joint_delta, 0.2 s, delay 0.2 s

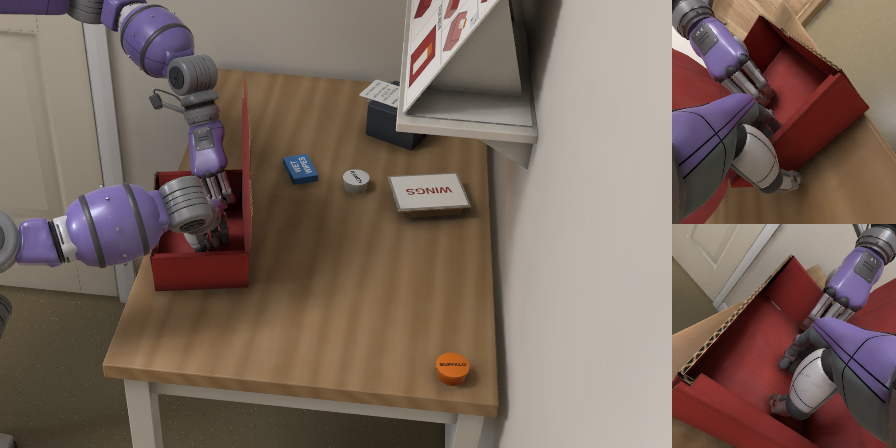R joints 85 15 -48 59 79 -74 -79, 608 -22 798, 20 6 -98, -17 98 2, 35, tips 14 24 123, 20 73 124, 4 76 125, -13 78 122. L joints 103 42 -88 84 -91 47 132, 592 134 809, 25 14 -96, -18 98 10, 38, tips 15 -22 125, 21 -78 125, 4 -73 125, -12 -69 122. Torso joints 378. Base. Camera 897 -1270 1892, -5 78 -63, 99 9 4

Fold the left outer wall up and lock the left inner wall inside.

R498494494479491507490507t501494501i500503501m500500500 L516433501367580619455493t499493500m500501500r500501500 B500500500
